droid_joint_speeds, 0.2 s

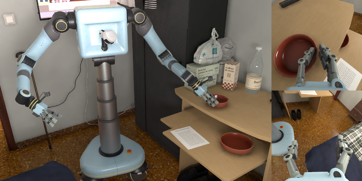R joints -17 45 93 102 -58 74, 358 -330 183, 35 72 -59, 93 -25 25, 104. L joints -1 33 89 -11 -58 -121, 471 586 190, 48 60 -64, 74 -67 -7, 15. Torso joints 466. Camera 1650 -243 876, -88 25 -40, 28 96 -3

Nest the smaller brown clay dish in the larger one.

[0.00, 0.00, 0.00, 0.00, 0.00, 0.00, 0.00, 0.00, 0.00, 0.01, 0.00, -0.01, 0.00, 1.00, 0.000]
